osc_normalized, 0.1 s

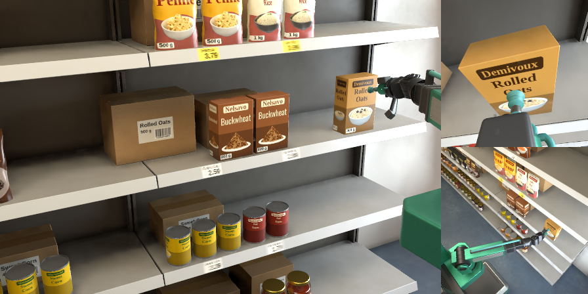R 756 -270 169, 97 2 -25, 2 -100 0, 40. Camera -555 971 577, 85 -41 -34, -44 -90 -2

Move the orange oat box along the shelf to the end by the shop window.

[-0.072, 0.000, 0.011, -0.002, 0.115, 0.003, -1.00]
